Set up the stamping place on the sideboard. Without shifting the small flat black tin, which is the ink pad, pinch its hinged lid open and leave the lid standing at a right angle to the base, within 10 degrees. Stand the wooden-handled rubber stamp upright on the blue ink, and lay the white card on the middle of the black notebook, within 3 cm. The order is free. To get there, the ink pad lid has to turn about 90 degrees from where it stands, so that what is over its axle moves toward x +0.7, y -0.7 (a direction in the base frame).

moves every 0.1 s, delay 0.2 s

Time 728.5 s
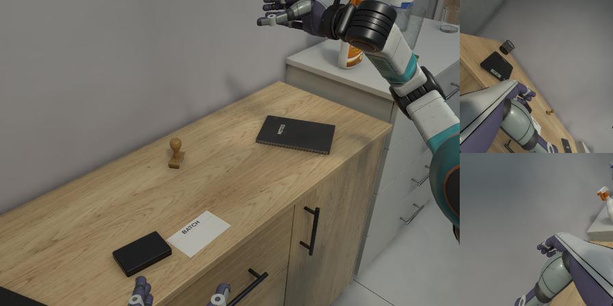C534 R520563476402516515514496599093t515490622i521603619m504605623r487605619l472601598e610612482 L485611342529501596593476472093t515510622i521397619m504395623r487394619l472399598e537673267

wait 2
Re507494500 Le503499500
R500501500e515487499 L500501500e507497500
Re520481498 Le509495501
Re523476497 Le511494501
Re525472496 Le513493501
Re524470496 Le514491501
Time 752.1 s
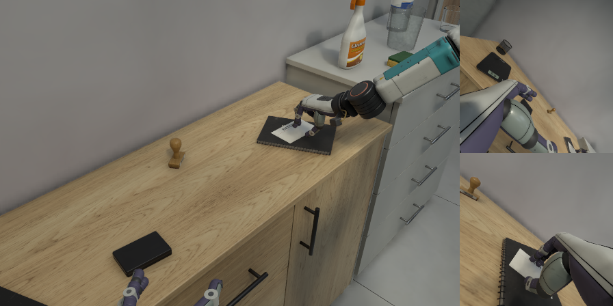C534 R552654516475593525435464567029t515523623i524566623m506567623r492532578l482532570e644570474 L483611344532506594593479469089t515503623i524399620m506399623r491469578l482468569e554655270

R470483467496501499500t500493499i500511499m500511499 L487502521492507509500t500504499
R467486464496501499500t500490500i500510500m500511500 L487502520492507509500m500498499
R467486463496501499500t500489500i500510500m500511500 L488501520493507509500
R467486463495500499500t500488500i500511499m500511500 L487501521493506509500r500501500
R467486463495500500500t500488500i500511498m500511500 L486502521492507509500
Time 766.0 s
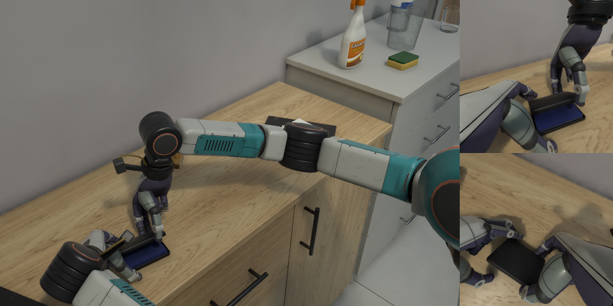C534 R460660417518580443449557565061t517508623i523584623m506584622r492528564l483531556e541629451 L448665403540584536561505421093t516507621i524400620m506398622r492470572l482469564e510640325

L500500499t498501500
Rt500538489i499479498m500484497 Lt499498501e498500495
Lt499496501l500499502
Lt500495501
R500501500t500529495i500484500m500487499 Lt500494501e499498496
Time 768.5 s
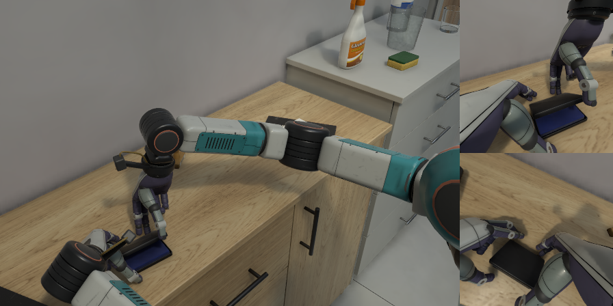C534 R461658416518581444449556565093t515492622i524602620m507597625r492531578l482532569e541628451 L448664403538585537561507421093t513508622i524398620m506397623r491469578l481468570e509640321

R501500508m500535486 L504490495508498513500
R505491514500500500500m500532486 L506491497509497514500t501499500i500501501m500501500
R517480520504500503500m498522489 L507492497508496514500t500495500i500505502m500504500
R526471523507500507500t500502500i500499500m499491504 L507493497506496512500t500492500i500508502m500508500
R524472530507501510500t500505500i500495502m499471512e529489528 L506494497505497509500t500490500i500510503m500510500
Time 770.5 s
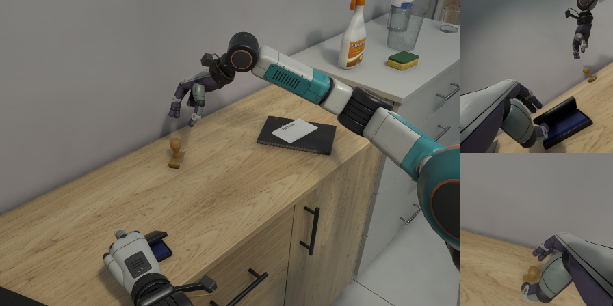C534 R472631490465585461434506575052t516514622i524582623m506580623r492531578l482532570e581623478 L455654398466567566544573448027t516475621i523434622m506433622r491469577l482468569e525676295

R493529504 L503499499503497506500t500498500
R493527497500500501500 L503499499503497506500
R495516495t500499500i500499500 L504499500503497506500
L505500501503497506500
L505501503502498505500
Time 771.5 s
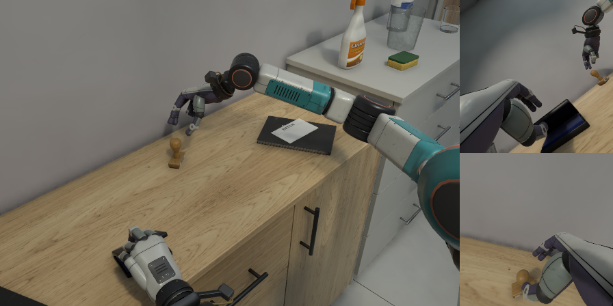C534 R470643498458583463434500575055t515513622i523582623m506582623r492531578l482532570e584628479 L459653400448552568532586459030t515475622i524430623m507430623r491469579l482468571e535686300

hold
hold
hold
R497507495t500502500m500498500 L500501502t500498500i500502500m500502500
R493515491t500503500i500497500m500497500 L499502505t500496499i500501500r500500499l500500499
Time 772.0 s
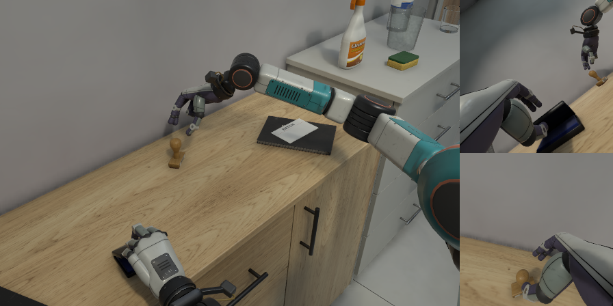C534 R470643498458583463434500575055t515513622i523582623m506582623r492531578l482532570e584628479 L460654402448552568532586459030t515475622i524430623m507430623r491469579l482468571e536687301

R492517491t500505500i500494500m500495500 L497504508499500499500t500499500i500499500m500501500l500499500
R493514493i500494500m500495500 L496505509498499499500t500499500i500499500m500501500
R495511494i500500499 L497504508t501493499i500503500m500504499r500501498l501500499
R496509496i500500499 L498503506499500499500t500500501i500500501m500501500r500500499l501500501
R498504498t500501500i500499500 Lt500499500i500499500m500501500
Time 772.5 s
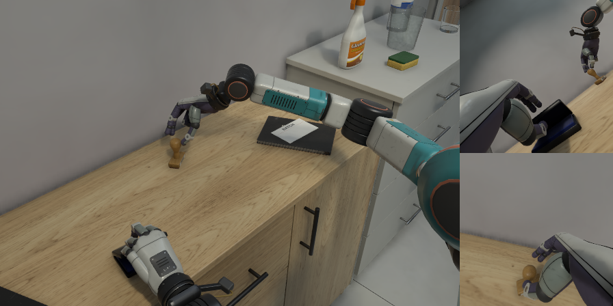C534 R467650494458583463434500575046t515517622i523577623m506578623r492531578l482532570e583630478 L458656405448553567533585458027t515473622i524430623m507431623r491469578l482468570e536686304

Rt500498500i500499500 Lt499504501i500501500m500498501
Rt500504499i500496500m500497500r500500499l501500500 L500500500i500501499
Rt500501500i500499500m500499500r499500500l500501501 Lt500497500i500507500m500503500
Rt500505500i500496500m500496500 Lt500495500m500505500
Rt500504500i500496500m500496500 Lm500506500
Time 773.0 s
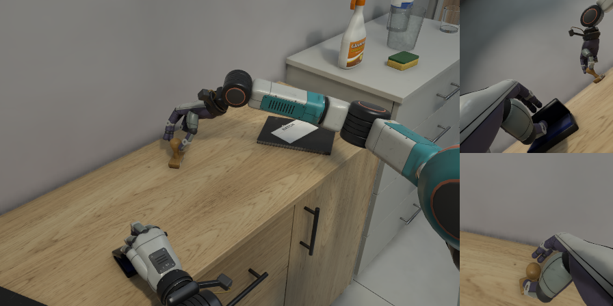C534 R466652493458583463434500575043t515518622i523576623m506575623r492531578l482532570e582631478 L458657406448554566534584457025t515472622i524431623m507432623r491468578l482468570e535686306

Ri500496500m500496500 Lt500495500i500505499m500505500
Rt500504500i500496500m500496500r500500499l501500500 Lt500496500i500505499m500505500
Rt500504500i500496500m500496500 Lt500496500m500504500
R500500500i500496500m500496500 L500500500t500497499i500501500m500502499l500500499
R501500501t500504500i500496500m500496500 L501500501t499500500i500497501m500501500l500499500
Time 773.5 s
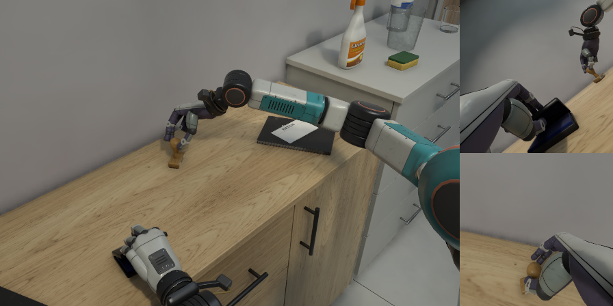C534 R465652493458583463434500575032t515523622i523571623m506570623r491531579l481533571e582631478 L458657406448554566534584457011t515466622i524440622m507439623r491468578l482468570e536686306

Rt499499500i500496500m500501500 Lt500499500i501500500
Ri500496500 Lt500497499i500501500m500502500l501500501
Ri500496500 Lt501489496i499505499m499506498r500501496l501501498
Ri500495500 Lt500500501i500501500m499500500r500501500l500500501
R500499499t500503500i500499500m500499500 L500499498t500502501m500498500r500500501
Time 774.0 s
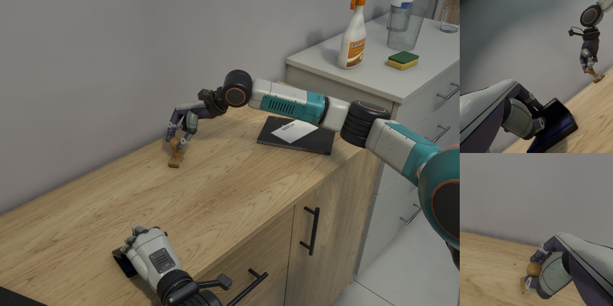C534 R465652493457583463434500575027t515525622i523565623m506569623r491531578l482532570e582631478 L458657406448554566534584457007t515463622i524441622m507442623r491468578l482467570e535686306

Rt501509498i500498499m500496499r501499498l501500499 Lt500504501i500499500l500499502
Rt501511498r501499496l502499496
Rt501509498i499496499 Lt500501500
Rt500509498i499494499m500496499r500499496l502499496
Rt500510497i499493499m500494498r500499496l501499496
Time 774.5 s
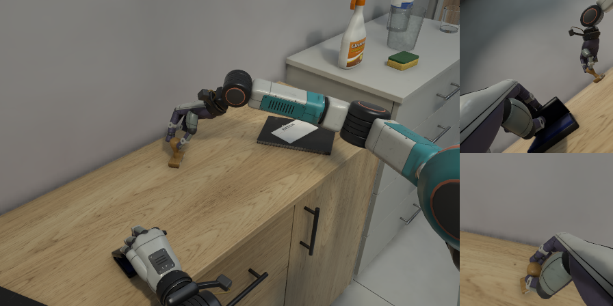C534 R465652493458583463434500575024t515526622i524564623m506568623r492531577l482532569e582631478 L458657406448554566534584457006t515463622i524442622m506442622r491469579l481468571e535686305

Rt501511497r500499496l501499496
Rt501513496i499492498m500493498r500499496l501499496
Rr500499496l501500496
R500499499r500499496 L500498501498500499500
R500497499r500499496l500500498 L499497502495500496500
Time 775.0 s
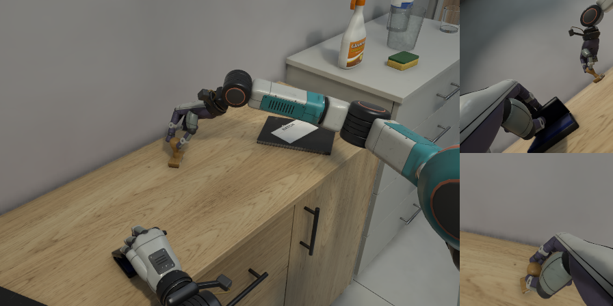C534 R465652493458583463434500575023t515527622i524563623m506567623r492529571l483530562e582631478 L458657406448554566534584457007t515463622i523442622m506442622r491468579l481467571e535686305

R500494500r500499496l500500498 L498495503493500494500e488489504
R501492500 L497493504491500493500e481482500
R501490500 L497493505489500492500e475476498
R500491500t502513496r500500497l500501499 L496493505489500491500t500499500e473471498
R499492499 L494494505488500491500e475469502
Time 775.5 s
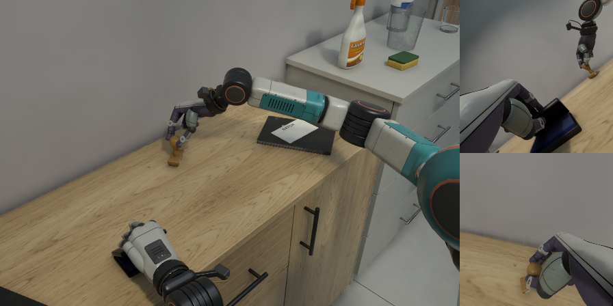C534 R466651493458583463434500575023t515527622i524562623m507567623r492528567l483530558e582630478 L457656408453565560540576449007t515464622i523442622m506442622r491468579l481467571e530681307

R499491499 L494493506487500491500e478469508
R500491499 L495494507487500490500e481469514
R500491500r499501498 L495495508487500489500
R501491500 L495495508487500489500
R501492500 L495495508487500490500
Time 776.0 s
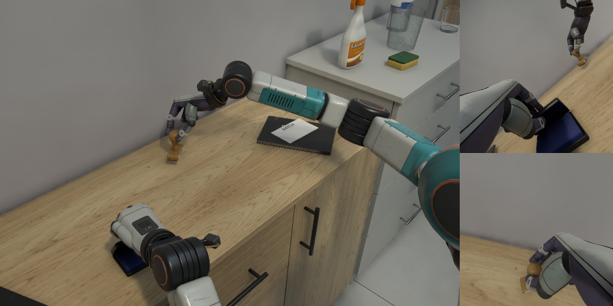C534 R465646493458583463434500575023t515527622i524562623m507567623r492528564l483531556e580629478 L454654410467584543552554434006t515463622i523442622m506442622r491468579l481467571e517665310

R502491500 L495496509487500491500
R502491500 L496497508487500491500e490461519
R501492500 L496498507488500491500e491459516
R500493500 L494498506489500492500e495461517
R500496500 L495499506491500493500e498465519
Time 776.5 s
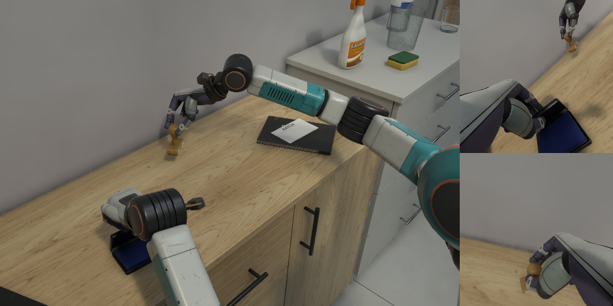C534 R466642493457583463434500575023t515527622i524562623m507567623r492529564l483531556e580628478 L452653414484597520560525424006t515463622i523442622m506442622r491468579l481467571e511646321

L497498506492500494500t500498499i500495501r500500499e501468519
L498499503494500496500t501491497i500499501m500504499r500501497l501501498e502477515
L499499501497500498500t502485494i499503499m499507497r500501496l502501496
R501498499 Lt502484493i499507498m499509496r500501496
L500499500t501488495r500501496l502500496
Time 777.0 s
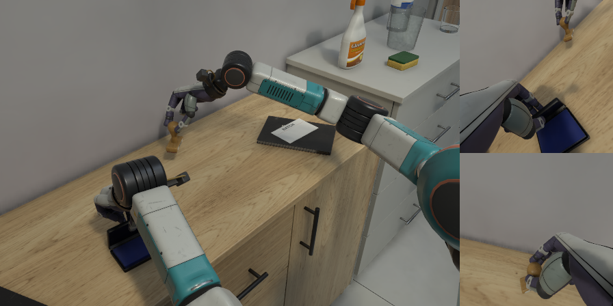C534 R465640493458583463434500575023t515527622i524562623m507567623r492529564l483531556e579627477 L450653416497600503562504421006t515461621i523439622m506442623r491469578l482468570e510628330

R501499501 Lt500491497r500501496l502501496
L501499500r500501496l501501496
Lt500491496r500501496l501501496
R501499500 L501499501t500492496r500501496l501501496
R501498500 Lt499493497i499505499m500506497r500501496
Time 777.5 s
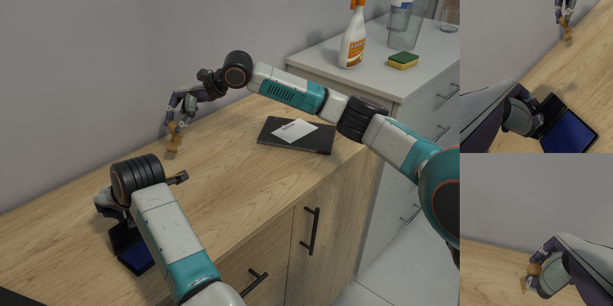C534 R465640493458583463434500575023t515527622i524562623m507567623r492529564l483531556e579627477 L450652416498600503562504421000t516456620i523440622m506444622r492470573l484469563e511627331

R500498499 L500499499t499494498i499504499m500505498r500501496l500500498
Lr500501496
Lt499494498r500500496l500499499
Rt503513497r500500499 Lt499495498l500499499
Lt499496498i500503499m500504498r500500497l500499499
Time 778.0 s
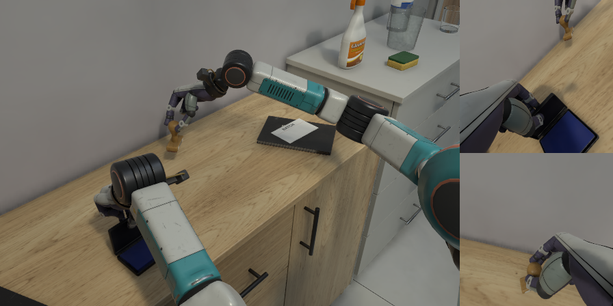C534 R465640493458583463434500575023t515527622i524562623m507567623r492529564l483531556e579627477 L450653416498600503562504421000t516457620i523440622m506444622r492472568l483470559e510627331

L500499500500502500500t499497499r500500497
L500499500500505500500i500502500e499495499
L500499501501508500500i500503500r500499498e498492498
R501499500 L500499500501510500500t499495498
L501498501500510500500e501490501
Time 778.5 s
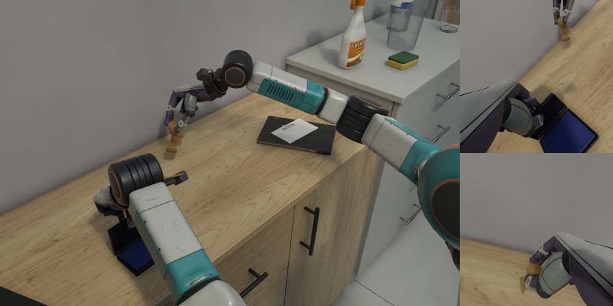C534 R465640493458583463434500575023t516526622i524562623m507566622r492529564l483531556e579627477 L450653417498600503559504419000t515458621i523440622m506444622r492472565l483469557e510626331

R501499500 L501499501500509500500t499497499i500502499m500503499l501500501
R499500499 L499500499500506500500t498499500i500501500m500502500r499499500l501500502e500492501
L499500499500504500500t499500500i500499500m500501500r499500502l501500504
R500499499t501514496 Lt499501500r499500504l500500506
Lr500500505l500500506
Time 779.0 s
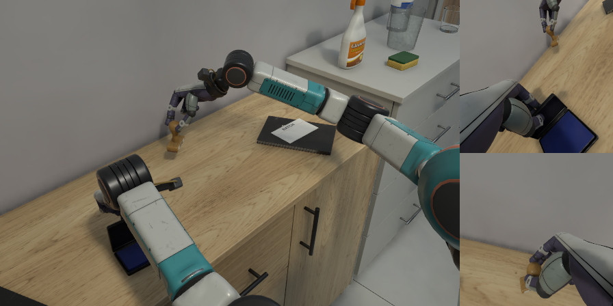C534 R466640493458583463434500575023t516526622i524562623m507566622r492529564l483531556e579627477 L450653417498600504544504411001t515458621i523441622m506444622r492471564l483469557e510622332

L501499500i500499500m500501500r500499504l500500506
Lr500499503l500499505
R502499501 L501499501l500499502
Lm500500499r500501499l500500499
L501499500t500501500r500501498l500500498
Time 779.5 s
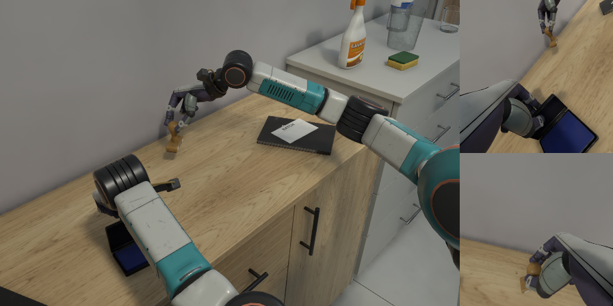C534 R465640493458583463434500575023t516526622i524562623m507566622r492529564l483531556e579627477 L449652417498600503543504410003t515460621i523439623m506444623r492470572l482469564e510621332

R500499499 Lm500499500r500501498
Lt500501500i500499500m500499500l500500499
Lt500502500i500498500m500498500r500500499
R501498500 Lt500505500i500496500m500495500r500499500l501500500
L500500500t500509500i500493500m500492500r500499503l501500503
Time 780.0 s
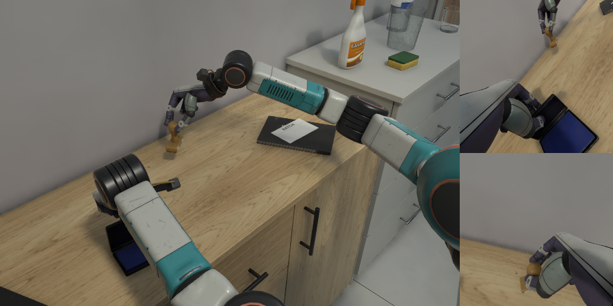C534 R465640493458583463434500575023t516526622i524562623m507566622r492529564l483531556e579627477 L449653417498600503543504410005t515461621i523439623m506443622r492471571l482469563e511621332

Lt500511500i500492500m500490500l500500505
R501499500 L501499500l500499506
Li500498500r499499503l500499505
Li500501500r499499503l500499502
R501498497 L500497500t500501501m500500501r500499503l500499502
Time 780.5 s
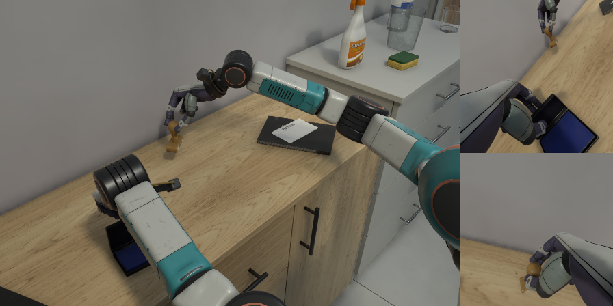C534 R465640493458583463434500575023t516526622i524562623m507566622r492529564l483531556e579627477 L450652417498600504543504410025t515471621i523430623m506432622r492470574l482469566e511621332

R501495487500502500500e503496501 L501487499r500500502l500499502e499490500
R500491474500505500500e502495501 L499478495501500500500t501504500i500497500m500497500r500500501e497483494
R500485461500508500500t500514496i499494499e499496500 L494476481506499499500t501507500i500493500m500493500e490488473
R499484453500509499500e493497498 L488481467511498498500t500510500i500490500m500490500e485500454
R499483450500509500500t500516495i498493498e487497496 L485486458514497497500t500511500i500489500m500489500
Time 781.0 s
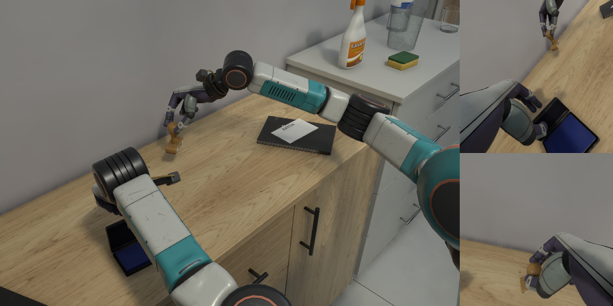C534 R466638488456583465437500578023t516526622i524562623m507566622r492529564l483531556e580626478 L450648417498600504543504410028t515474622i523431623m506431623r491469578l482468570e510617331

R500484451500510500500t501517494i498491498m499492497e482497494 L485489455515497497500t500511500i500490500m500489500
R500486451500510500500t502519494m499491497e478496492 L484490454515497497500m500493500
R499487449500510500500 L484490453516497497500
R499489450500511500500 L484491454516497497500
R499492450499511500500 L485491456515498497500
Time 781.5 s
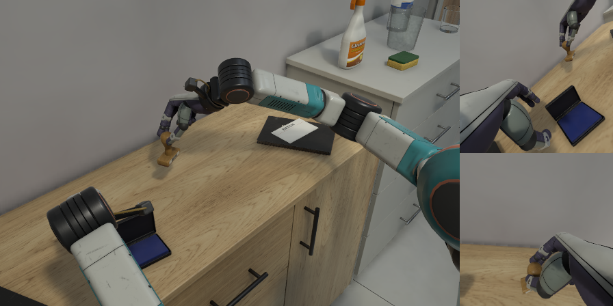C534 R465630462450583474453500588022t515527622i523562623m506567623r492529564l483531556e573624475 L442640396502596528548524416058t515489622i523416623m506416623r491469578l482468570e504623304

R498495449499511499500 L487493463512498498500
R496497448500511499500t502516494i499493498m500493497e461494474 L490495471509498498500
R496499448500511500500t503518494i499492498m500492497e461493470 L495497485505499499500
R497501448500511500500t502516495i499492498m500493497e464489469 L498499495
R498503449500511499500t502513496i499493498m500494498e467480467
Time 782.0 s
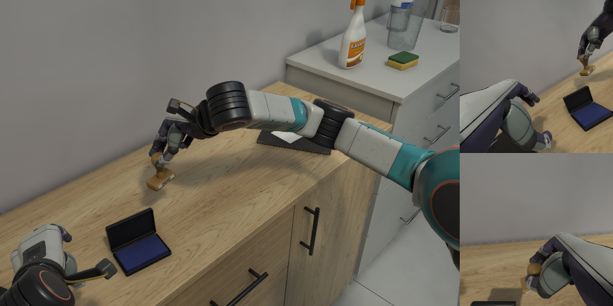C534 R464626435446583485473500596022t515527622i523562623m506567623r492529564l483531556e554623464 L435635376504586551553542426060t515490622i523415623m506415623r491469578l482468570e506632287

R497504453500511500500t502514496m500493498e472475468
R497510463500509500500e479480473
R496518477500506500500e487489482 L501500501
R494524490499503500500t501513496i499493499m500494498e495495493
R494528497e499502499
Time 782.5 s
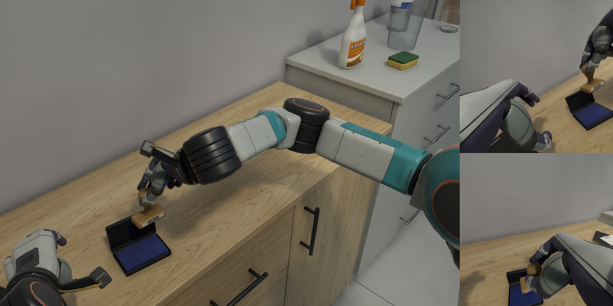C534 R462629409444583496492499600023t515527622i524562623m506567623r492529564l483531556e538613448 L434635374504585553553543427060t515490622i523415623m506415623r491469578l482468570e506632287

R494530501t501514496m500493498e500510501
R495529503500500500500t501513496m500494498
R497522504
R498513503 L501499500
R499508502
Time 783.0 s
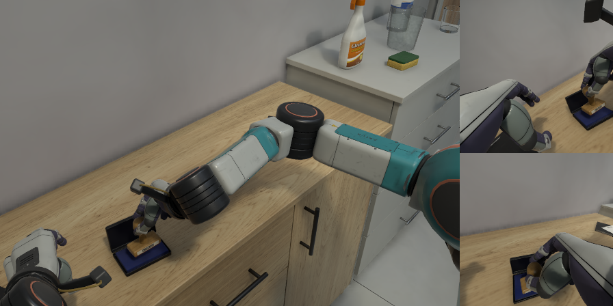C534 R458644407444583498495500600023t515527622i524562623m506567623r492529564l483531556e536616446 L434635374504585552553543427060t515490622i523415623m506415623r491469578l482468570e506632287

R499506502
hold
L501499501
R501500500
hold
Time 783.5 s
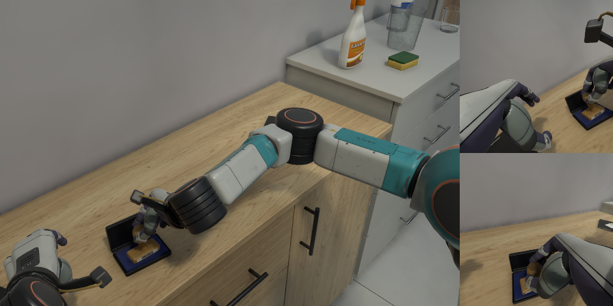C534 R458649408444583498496500600023t515527622i524562623m506567623r492529564l483531556e536619446 L434635374504585553553543427060t515490622i523415623m506415623r491469578l482468570e506632287

Rt501510497i499496499m500496498
R500500499t500503500i500499500m500499500r500500499 L500499498
Rt500499500i500501500m500501500r500499500
Rr499500500
Rt500499500i500501500m500501500r500501500
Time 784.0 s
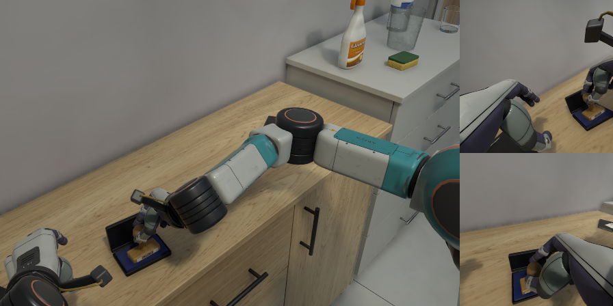C534 R458649408444583497496500600024t516526622i524562623m506567623r492529564l483531556e536619446 L434635374504585552553543427060t515490622i523415623m506415623r491469578l482468570e506632287

Ri500501500m500501500r500501500
Rt500497500i500503500m500504500
Rt500495500i500509500m500505500r500500503l500500502
Rt500496500i500510500r500501507l500499506
Rt500499500i500506500m500501500r500501506l500500509 L501499500
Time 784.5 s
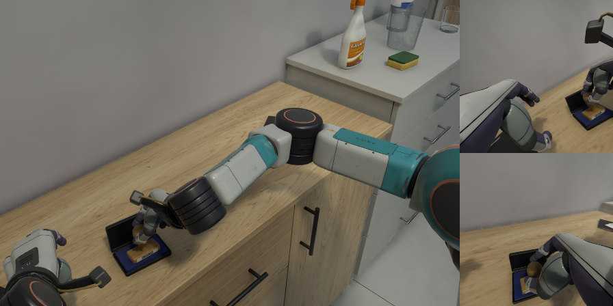C534 R457649408444583498496500600030t515523622i524565623m506570623r492529565l483531557e536619446 L434635374504585553553543427060t515490622i523415623m506415623r491469578l482468570e506632287

R500500499t500501500l500501510
Rr499501503 L500500499
R501499500r499501503l500501505
Rr499501503
R501499499r500501503
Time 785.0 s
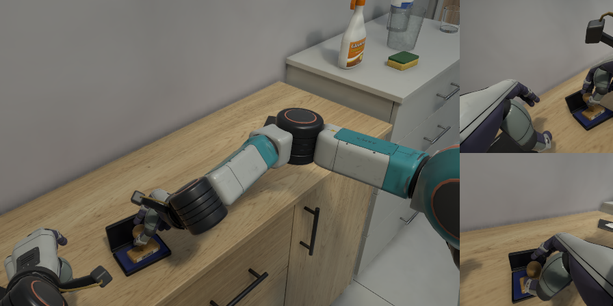C534 R458649408444583497495500600036t515522622i524573623m506572623r492530573l482531567e537619446 L434635374504585552553543427060t515490622i523415623m506415623r491469578l482468570e506632287

Rl500501502
R503497500r500500502
R508489501
R514480501t499499500i500501500m500502500
R522473503t500496500i500505500m500505500e508485510
